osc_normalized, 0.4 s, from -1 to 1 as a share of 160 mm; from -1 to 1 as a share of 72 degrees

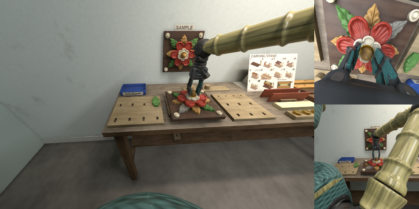R 738 -21 84, 0 0 -100, -26 97 0, 40. Camera 133 25 404, 76 24 -60, 30 -96 0

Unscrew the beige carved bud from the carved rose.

[-0.001, 0.003, -0.003, -0.006, -0.004, -0.664, 0.29]
